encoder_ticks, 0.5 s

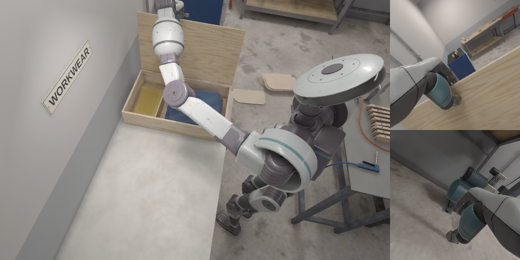R joints 3 32 -43 58 16 13 14, 352 -294 382, 17 9 -98, 88 43 20, 64, tips 21 16 153, 30 100 155, 5 101 155. L joints 95 3 -55 52 79 -63 -18, 886 -208 1331, 13 -24 -96, -49 83 -27, 29, tips 22 -34 153, 30 -83 154, 6 -84 154. Torso joints 559. Base. Camera 32 710 2146, 32 -45 -84, -75 -66 6
2086,2417,1560,2711,2228,2200,2211,64,21,16,153,30,100,155,5,101,155,3125,2078,1419,2637,2948,1335,1849,29,22,-34,153,30,-83,154,6,-84,154,559,0,0,2048

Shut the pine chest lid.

2086,2417,1560,2711,2228,2200,2211,64,21,16,153,30,100,155,5,101,155,3119,2083,1418,2645,2946,1336,1850,30,22,-34,153,30,-83,154,6,-82,154,559,0,0,2048
